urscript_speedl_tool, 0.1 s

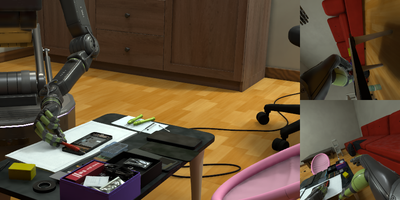R -563 277 1194, 85 50 16, 31 -22 -93, 96, tips 15 -12 123, 21 106 124, 4 106 125, -13 107 122, -28 104 102. L -250 505 1277, 67 40 -62, 60 20 78, 5, tips 15 -37 125, 24 -57 126, 6 -56 126, -10 -40 66, -21 -39 60. Camera 796, 1 28 96, 100 -2 0

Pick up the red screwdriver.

speedl(in_tool([0.000, 0.000, 0.000, 0.00, 0.00, 0.00]), a=5) # right
rq_move(0) # right
set_thumb([0.000, 0.000, 0.000]) # right
set_index([0.000, 0.000, 0.000]) # right
set_middle([0.000, 0.000, 0.000]) # right
set_ring([0.000, 0.000, 0.000]) # right
set_little([0.000, 0.000, 0.000]) # right
speedl(in_tool([0.000, 0.000, 0.000, 0.00, 0.00, 0.00]), a=5) # left
rq_move(255) # left
set_thumb([-0.001, -0.032, -0.017]) # left
set_index([0.000, 0.000, 0.000]) # left
set_middle([0.000, -0.033, -0.007]) # left
set_ring([0.000, 0.000, 0.000]) # left
set_little([0.000, 0.000, 0.000]) # left
